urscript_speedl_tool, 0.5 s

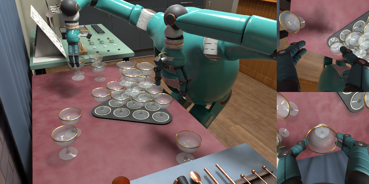R -285 390 987, -1 100 -1, 13 0 -99, 71, tips 0 -47 145, 12 41 146, -12 41 146. L 113 368 688, 0 100 1, -67 0 74, 92, tips 0 56 145, 12 -54 147, -12 -54 147. Base. Camera 1290, 1 49 87, 100 -1 0

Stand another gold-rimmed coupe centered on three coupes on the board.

speedl(in_tool([0.153, 0.162, -0.062, 0.01, 0.00, -0.03]), a=5) # right
rq_move(140) # right
set_thumb([0.000, 0.000, 0.000]) # right
set_index([0.000, 0.000, 0.000]) # right
set_middle([0.000, 0.000, 0.000]) # right
speedl(in_tool([0.066, -0.162, 0.042, 0.00, 0.00, -0.16]), a=5) # left
rq_move(68) # left
set_thumb([0.000, 0.000, 0.000]) # left
set_index([0.000, 0.000, 0.000]) # left
set_middle([0.000, 0.000, 0.000]) # left
set_base([0.000, 0.000, 0.000])
